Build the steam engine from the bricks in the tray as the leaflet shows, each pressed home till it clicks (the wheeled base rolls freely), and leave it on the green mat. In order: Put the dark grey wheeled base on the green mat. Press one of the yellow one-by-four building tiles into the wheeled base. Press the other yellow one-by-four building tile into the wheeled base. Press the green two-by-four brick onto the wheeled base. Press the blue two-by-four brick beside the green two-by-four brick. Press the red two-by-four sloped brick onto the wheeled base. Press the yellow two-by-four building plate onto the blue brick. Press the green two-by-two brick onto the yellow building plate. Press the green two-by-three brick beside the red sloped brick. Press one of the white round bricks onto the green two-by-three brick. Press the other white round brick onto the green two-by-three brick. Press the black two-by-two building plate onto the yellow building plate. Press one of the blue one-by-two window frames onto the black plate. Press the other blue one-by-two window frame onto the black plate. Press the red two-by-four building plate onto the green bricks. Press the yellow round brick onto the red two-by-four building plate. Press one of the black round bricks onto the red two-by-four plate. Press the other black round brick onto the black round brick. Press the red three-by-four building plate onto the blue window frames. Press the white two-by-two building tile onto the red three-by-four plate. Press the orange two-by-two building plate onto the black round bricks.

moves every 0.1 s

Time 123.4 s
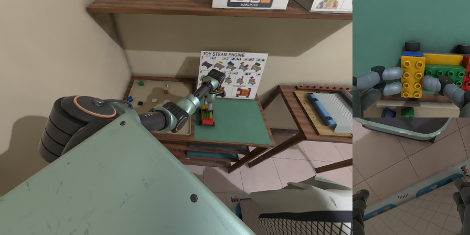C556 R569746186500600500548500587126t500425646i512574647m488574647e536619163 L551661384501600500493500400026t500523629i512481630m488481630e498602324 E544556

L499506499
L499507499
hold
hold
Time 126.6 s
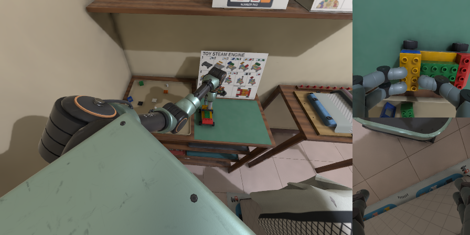C556 R569746186500600500548500587126t500425646i512574647m488574647e536619163 L550658383500600500493500400013t500517630i512487631m488488631e497603323 E544556

Lt500496500
Lt500496500
Lt500495500
Lt500499498i500502499m500502499
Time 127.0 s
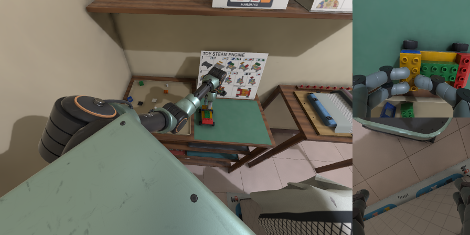C556 R569746186500600500548500587126t500425646i512574647m488574647e536619163 L550658383500600500493500400006t500513630i512490631m488490631e497603323 E544556

L499500500t500496497i500505498m500504498
L500503500t500499500i500501500m500499500
L500505500t500499501i500499501m500499501
L500506500i500498501m500498501
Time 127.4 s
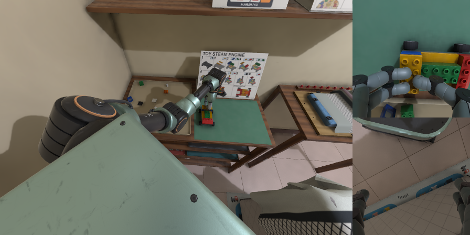C556 R569746186500600500548500587126t500425646i512574647m488574647e536619163 L550659383500600500493500400002t500511629i512492630m488491630e497603323 E544556

L499505500
L499506499
L499508499i500498501
L499510499
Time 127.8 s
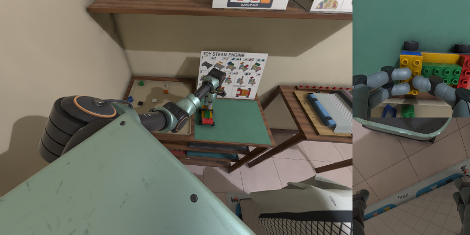C556 R570746186500600500548500587126t500425646i512574647m488574647e536619164 L551660384500600501493501400002t500510628i512492629m488491629e498602324 E544556

L499511499t500501502m500499502
L499513498i500497502
L499515498m500498502
L499516498t500500501i500500501m500500501
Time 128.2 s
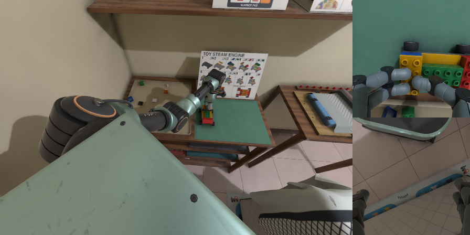C556 R570746187500600500548500587126t500425646i512574647m488574647e537619164 L551661384501600501493501400001t500510628i512492629m488491629e498602325 E544556

L498515498t500498499i500502500m500501500
L498516497t500496499i500503500m500503500
L498514497t500496499i500503500
L498507497t500498501
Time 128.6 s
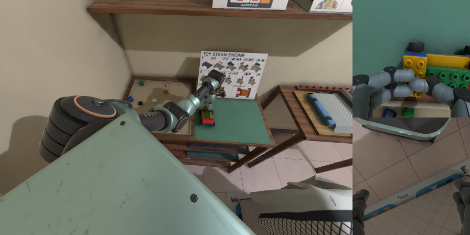C556 R570746187500600500548500587126t500425646i512574647m488574647e536619164 L551662384501600501493501400000t500505624i512496626m488495626e498602325 E544556

L499499498t500500502i500499503
L499492499t500501503i500498503m500499503
L499487499t500502503i500497503m500498503
L499488499t500505503i500496503m500496503
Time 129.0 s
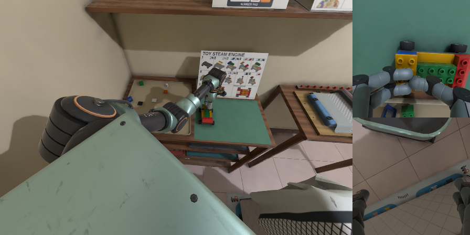C556 R569745186500600500548500587126t500425646i512574647m488574647e536619162 L550659383500600500493500400000t500506627i512494629m488494629e497602323 E544556

hold
hold
hold
Li500499500
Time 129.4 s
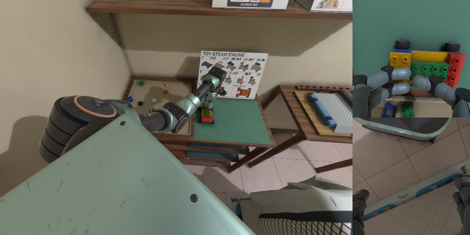C556 R569746186500600500548500587126t500425646i512574647m488574647e536619163 L550658383500600500493500400003t500511629i512491631m488491631e497602323 E544556

L499497499
L499490499
L499487499
L499490500
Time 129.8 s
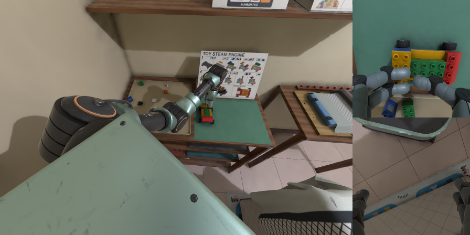C556 R569746186500600500548500587126t500425646i512574647m488574647e536619163 L550654383500600500493500400003t500511629i512491631m488491631e497602323 E544556

hold
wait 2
Lt500501501i500499501m500499501
Lt500510509i500490508m500490508
Lt500532518i500468517m500468517
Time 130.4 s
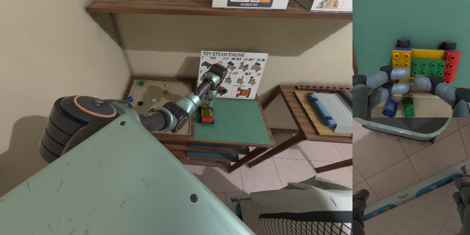C556 R569746186500600500548500587126t500425646i512574647m488574647e536619163 L550654383500600500493500400008t500513632i512488633m488488633e497602324 E544556

Lt500547517i500449516m500449516
Lt500550506i500452507m500452507
Lt500534498
Lt500518496i500483497m500483497
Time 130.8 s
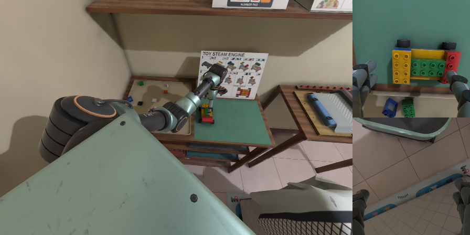C556 R569746186500600500548500587126t500425646i512574647m488574647e536619163 L550654383500600500493500400109t500564649i512438649m488438649e497602324 E544556

Lm500491498
hold
hold
L489499504501497500500t500494500i500506500m500505500
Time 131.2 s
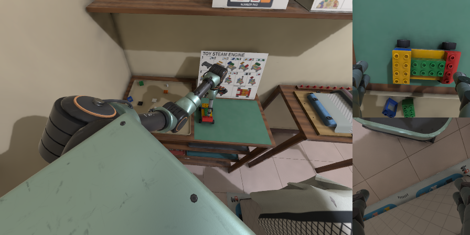C556 R569746186500600500548500587126t500425646i512574647m488574647e536619163 L550654383500600500493500400126t500575646i512426647m488427647e497602324 E544556

L477499510501493500500t500487500i500512500m500511500
L462499518502486500500m500511500
L452499524503481500500t500491499i500510499m500510499
L446500526503477500500t500494499i500510499m500510499
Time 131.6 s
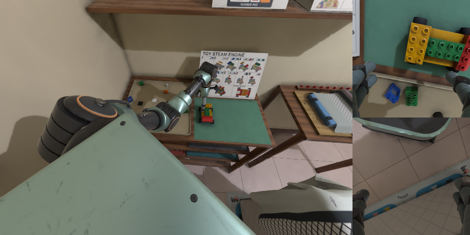C556 R569746186500600500548500587126t500425646i512574647m488574647e536619163 L537654390500600503511503401105t500561646i512439647m488440647e487605326 E544556

L448499525504474500500t500495500i500511500m500511500
L450499524504472499500t500494500i500512500m500512500
L451499523505471499500t500493500i500512500m500512500
L450499524505470499500t500492500i500512500m500512500
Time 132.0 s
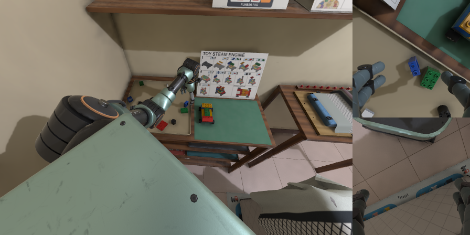C556 R569746186500600500548500587126t500425646i512574647m488574647e536619163 L516654400498600508547508412084t500554645i512454647m488454647e472606331 E544556

L450499524505469498500t500492500i500512500m500512500
L451499524505469497500t500492500i500512500m500512500
L451500523506469497500t500491500i500510500m500510500
L453499522506470497500t500491500i500505500m500505500
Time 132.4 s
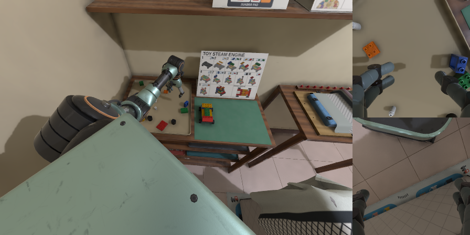C556 R570746186500600500548500587126t500425646i512574647m488574647e536619163 L496654411497599515581511442060t500544645i512467647m488467647e457604334 E544556

L453499522506470496500t500488500i500504500m500504500
L451499523506470496500t500492500i500501500m500501500
L450500523506471495500t500494499i500507499m500507499
L450500523505472495500t500497500i500501500m500501500
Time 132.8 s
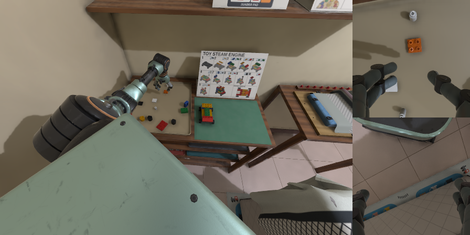C556 R570746186500600500548500587126t500425646i512574647m488574647e536619163 L476655420495598521598509481045t500533645i512471647m488471647e444599337 E544556

L449499525505474495500t500494499i500504499m500504499
L450499524505477496500t500486497i500509498m500509498
L452500523505480496500t500499500i500498500m500498500
L462501518504486497500
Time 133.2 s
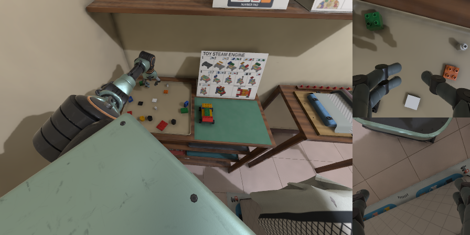C556 R570746186500600500548500587126t500425646i512574647m488574647e536619163 L456655431494597525599502515030t500524644i512477645m488477645e438592340 E544556

L472501513503491498500t500506502
L484501506
L495499501501498500500
L500498499
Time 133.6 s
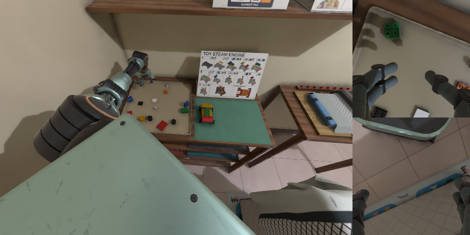C556 R570745186500600500548500587126t500425646i512574647m488574647e536619163 L448656435494596527597500524042t500530645i512472646m488472646e437590341 E544556

hold
B501501501
B508506505
B520514513
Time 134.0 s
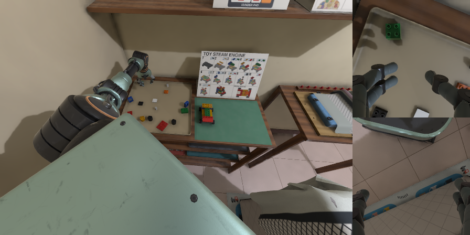C556 R570746187500600500548500587126t500425646i512574647m488574647e536619164 L448655435493596527597500524042t500530645i512471646m488472646e437590342 E544556

B533523521
B538528524
B536527523
B527520518
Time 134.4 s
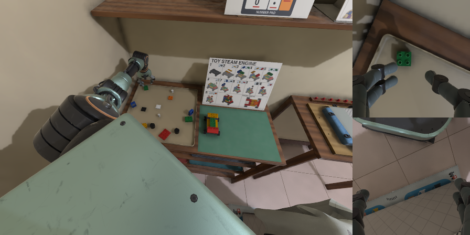C556 R569745185500600500548500587126t500425646i512574647m488574647e536619162 L448656434493596527597500524042t500530645i512471646m488472646e436590340 E544556

B512509508
hold
hold
hold
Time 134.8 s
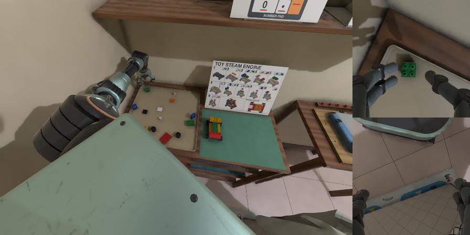C556 R570746186500600500548500587126t500425646i512574647m488574647e537619163 L448655434493596527597500524042t500530645i512471646m488472646e436590341 E544556

hold
hold
R500499501
hold
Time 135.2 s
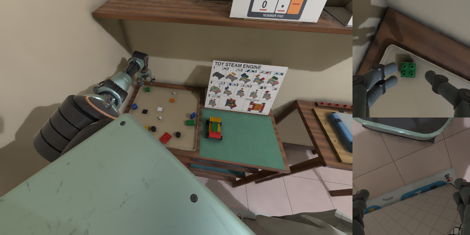C556 R570745185500600500548500587126t500425646i512574647m488574647e536619162 L448656434493596527597500524042t500530645i512471646m488472646e437590340 E544556

hold
hold
hold
L499508499
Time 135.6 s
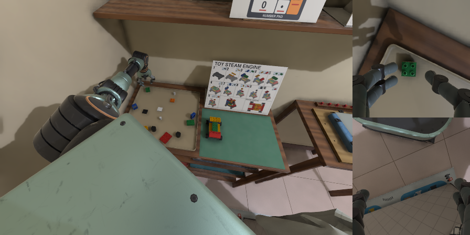C556 R570745186500600500548500587126t500425646i512574647m488574647e536619163 L448656435493596527597500524042t500530645i512471646m488472646e437590341 E544556

L497516498
L497524497
L498526498
L499525498
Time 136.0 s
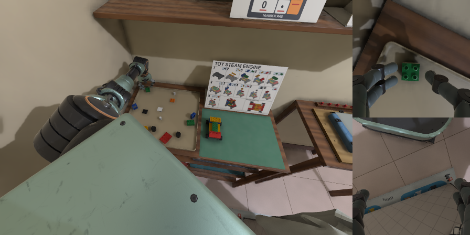C556 R570745186500600500548500587126t500425646i512574647m488574647e536619163 L447663434494596527597500524042t500530645i512471646m488472646e441592341 E544556

L500517499
L500508498
L500501499
hold
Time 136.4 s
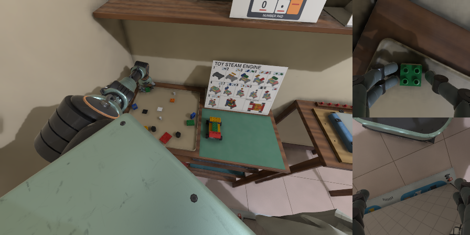C556 R570745186500600500548500587126t500425646i512574647m488574647e536619162 L447670434493596527597500524042t500530645i512471646m488472646e444592342 E544556

hold
Lt500496500i500503500m500503500
Lt500488500i500511500m500511500
Lt500488500i500511500m500511500
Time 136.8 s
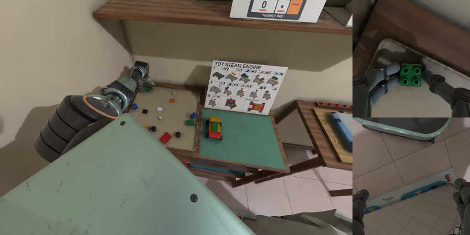C556 R570745186500600500548500587126t500425646i512574647m488574647e536619162 L447670434493596527597500524029t500523646i512477646m488477647e444592342 E544556

Lt500497499i500501500m500501500
Lt500489495i500508497m500508497
Lt500478490i500516494m500516494
L500498499t500474488i500520492m500521492
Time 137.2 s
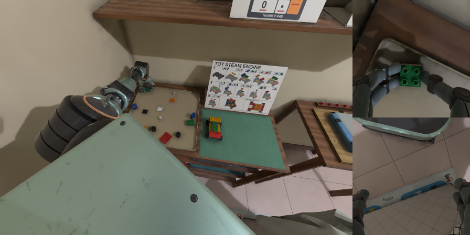C556 R570745186500600500548500587126t500425646i512574647m488574647e536619162 L447670434493596527597500524026t500521645i512478646m488478646e444592342 E544556

L500490499
L500484498i500521492m500521492
L500485499t500475489
hold
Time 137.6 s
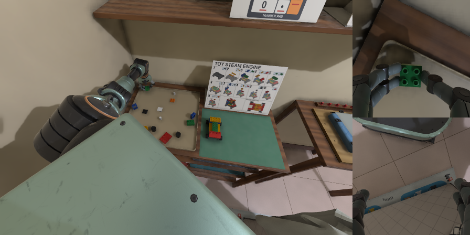C556 R570745186500600500548500587126t500425646i512574647m488574647e536619163 L447666434493596527597500524026t500521644i512478646m488478646e441592341 E544556

L500498499
hold
L500498499
R500495499e500495500 L500493499e500495500
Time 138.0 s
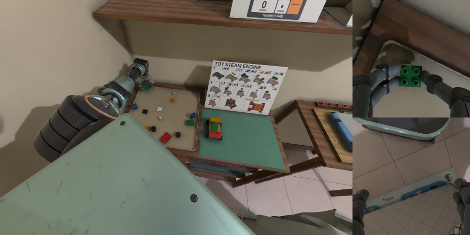C556 R570745186500600500548500587126t500425646i512574647m488574647e536619162 L447666434493596527597500524026t500521644i512478646m488478646e441592341 E544556

R500487499e500487500 L500485499e500487500
R500478499e499479499 L500477499e499480500
R500473500e498476497 L500472498e498477499
R500473500e498476496 L500472498e497477499
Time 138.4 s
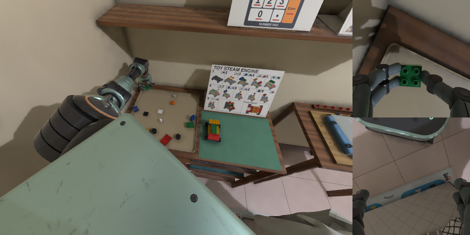C556 R570744186500600500548500587126t500425646i512574647m488574647e536618162 L447665434493596527597500524026t500521644i512478646m488478646e440592341 E544556

R500476499e499477498 L499474498e498478500
R500479498e500479500 L499478499e500479500
R500482499e502480503 L500481499e503479501
R500490499e503486506 L501489499e505484501
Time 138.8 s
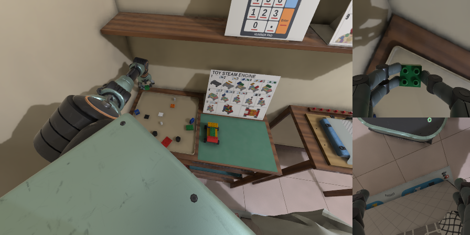C556 R570745186500600500548500588126t500425646i512574647m488574647e536619161 L447665434493596527597500524026t500521644i512478646m488478646e440593341 E544556

hold
hold
hold
L499497499
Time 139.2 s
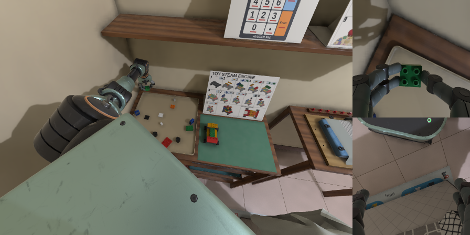C556 R570746186500600500548500587126t500425646i512574647m488574647e536619163 L447666434493596527597500524026t500521644i512478646m488478646e441592341 E544556

hold
B502498492
B506493476
B510487458
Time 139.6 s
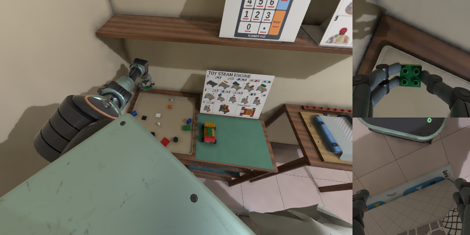C556 R571745186501600500548500587126t500425646i512574647m488574647e538619162 L447666434494596527597500524026t500521644i512478646m488478646e442592341 E544556

B514482444
B515480438
B515480438
B512484450
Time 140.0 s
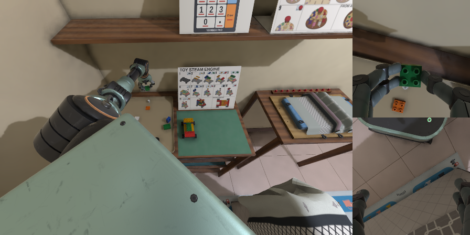C556 R569746185500600500548500587126t500425646i512574647m488574647e535619163 L447666434493596527597500524026t500521644i512478646m488478646e436592340 E544556

B508489466
hold
hold
hold
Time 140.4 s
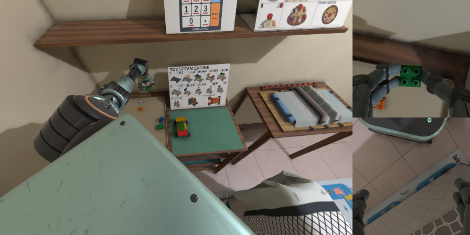C556 R569746186500600500548500587126t500425646i512574647m488574647e535619163 L446665434493596527597500524026t500521644i512478646m488478646e440592341 E544556

hold
hold
hold
R501500499
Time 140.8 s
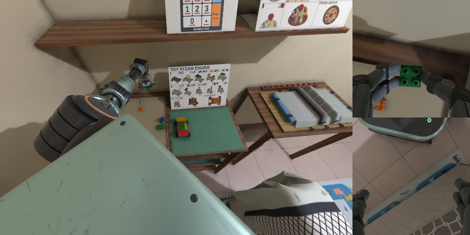C556 R569746186500600500548500587126t500425646i512574647m488574647e536619162 L447666434493596527597500524026t500521644i512478646m488478646e441592341 E544556

hold
hold
L501499498
L511499490
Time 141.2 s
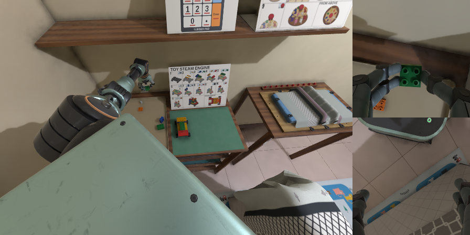C556 R570745186500600500548500587126t500425646i512574647m488574647e537619162 L448666434493596527597500524026t500521644i512478646m488478646e441592341 E544556

L522498480500501500500
L532498466500502500500
L538498457500502500500
L542499450500503500500
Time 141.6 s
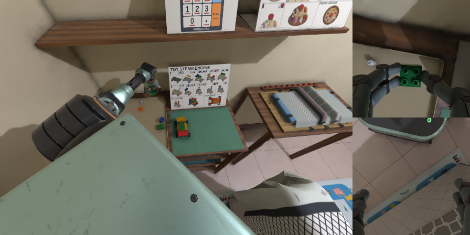C556 R570745186500600500548500587126t500425646i512574647m488574647e536619163 L461666420494596527598500522026t500521644i512478646m488478646e433598333 E544556

L544499448500503499500
L544499448499503499500
L545499447499503500500
L546499448499504500500
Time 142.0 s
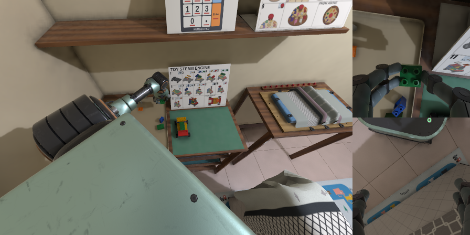C556 R570745186500600500548500587126t500425646i512574647m488574647e536619163 L479666399495596528598500517026t500521644i512478646m488478646e430605323 E544556

L546500447500504500500
L545500447500503500500
L545500448500503500500
L544501450
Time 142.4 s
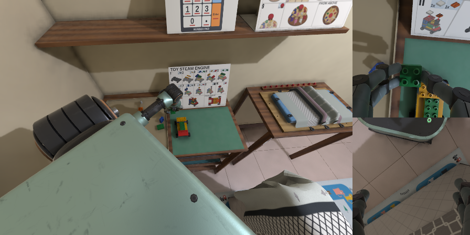C556 R570745186500600500548500587126t500425646i512574647m488574647e536619163 L498666378497596528599500513026t500521644i512478646m488478646e440617310 E544556

L539501454499502500500
L532502462t500476490i500521492m500522492
L523503473500501500500
L513503484
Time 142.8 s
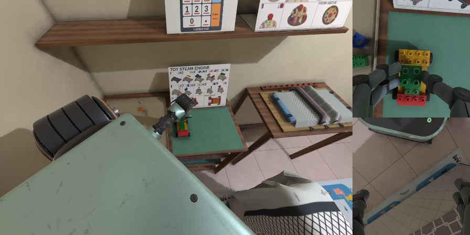C556 R569746186500600500548500587126t500425646i512574647m488574647e536619163 L509667365497596528599500511026t500521645i512478646m488478646e454625295 E544556

hold
hold
hold
hold
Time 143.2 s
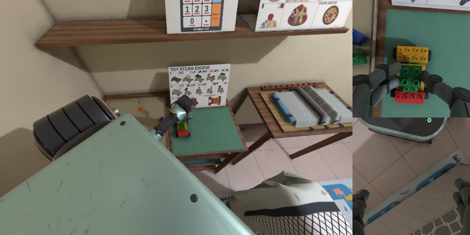C556 R570746186500600500548500587126t500425646i512574647m488574647e536619163 L510667363497596528599500511026t500521645i512478646m488478646e456625293 E544556

hold
L501506500499500501500
L501513500
L501515500
L500511500
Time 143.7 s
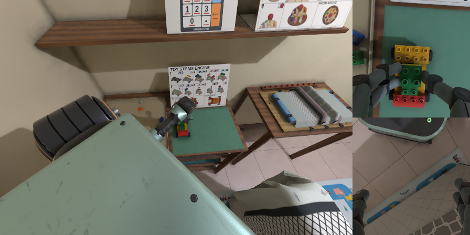C556 R569746186500600500548500587126t500425646i512574647m488574647e536619163 L510672364496596527599501511026t500521645i512478646m488478646e457625292 E544556

L499506500
L499502499
hold
hold
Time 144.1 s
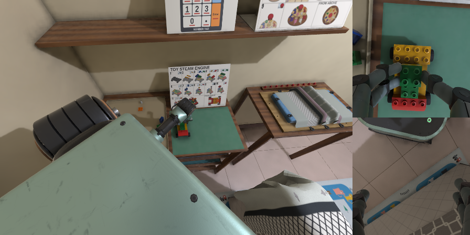C556 R570746186500600500548500587126t500425646i512574647m488574647e536619163 L510673364496596527599501511026t500521645i512478646m488478646e457626292 E544556

hold
L500500500
L500502500
L500503499
L500503499
